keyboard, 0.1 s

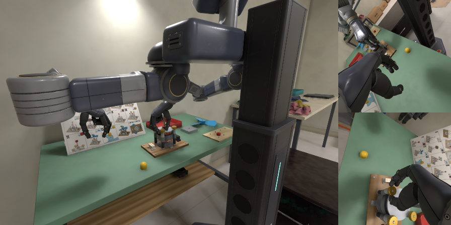R -39 273 716, 10 99 7, -98 11 -15, 24, tips 10 26 123, 25 60 123, 8 70 125, -10 42 56, -22 41 51. L -287 236 577, 0 100 0, -96 0 -28, 40, tips 15 -19 124, 24 -74 125, 7 -74 125, -10 -40 66, -22 -39 59. Base. Camera 388, 0 26 97, 100 2 0

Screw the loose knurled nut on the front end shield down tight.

R> r11 q1 z6 index -1 2 1 ring 0 -2 5 little 1 -2 4
